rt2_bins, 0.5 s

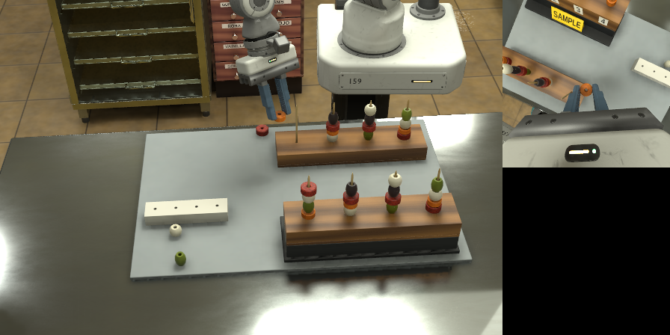R 470 -212 1053, 31 22 -93, 58 -82 0, 23. Camera 1651 -162 1930, -75 -7 -65, -6 100 -4

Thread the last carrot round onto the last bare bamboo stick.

0 87 138 139 128 128 128 228
